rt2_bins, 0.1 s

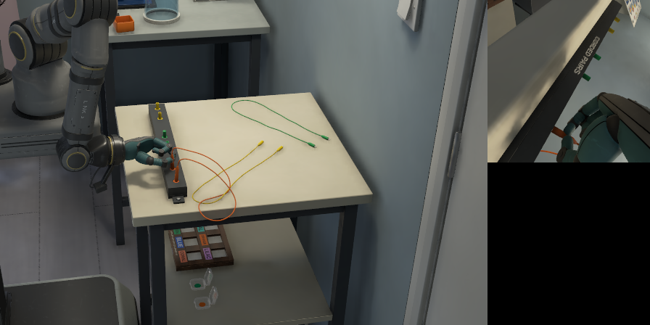R 325 -215 48, 86 -46 -23, 49 86 10, 0, tips 12 32 90, 16 44 92, 5 38 53. Base. Camera 140 -1699 965, 19 83 -52, 98 -21 3

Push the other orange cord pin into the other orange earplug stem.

0 128 128 130 128 128 128 255 128 128 128 128 128 128 128 128 128 128 128 128
